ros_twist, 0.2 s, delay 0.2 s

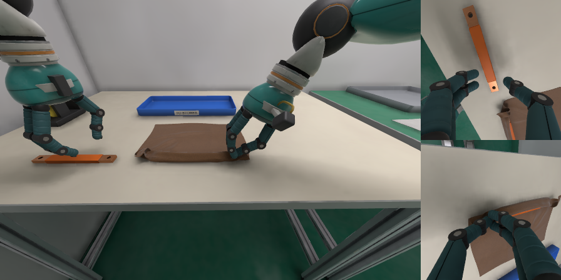R 444 -59 28, 1 41 -91, 1 91 41, 0, tips 0 -5 146, 12 3 147, -12 4 147. L 443 276 54, 0 2 -100, 95 -32 0, 42, tips 0 31 145, 12 -29 146, -12 -29 147. Base. Head 0 34. Camera 195 0 225, 83 0 -56, 0 -100 0

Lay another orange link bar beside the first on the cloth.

right_twist: {linear: {x: 0.000, y: 0.000, z: 0.000}, angular: {x: 0.00, y: 0.00, z: 0.00}}
right_gripper: {position: 0.000}
right_thumb: {thumb_x: 0.000, thumb_y: 0.000, thumb_z: 0.000}
right_index: {index_x: 0.000, index_y: 0.000, index_z: 0.000}
right_middle: {middle_x: 0.000, middle_y: 0.000, middle_z: 0.000}
left_twist: {linear: {x: -0.010, y: 0.056, z: -0.005}, angular: {x: 0.00, y: 0.00, z: 0.64}}
left_gripper: {position: 0.043}
left_thumb: {thumb_x: 0.000, thumb_y: 0.000, thumb_z: 0.000}
left_index: {index_x: 0.000, index_y: 0.000, index_z: 0.000}
left_middle: {middle_x: 0.000, middle_y: 0.000, middle_z: 0.000}
cmd_vel: {linear: {x: 0.000, y: 0.000}, angular: {z: 0.00}}
head: {pan: 0.00, tilt: 0.00}
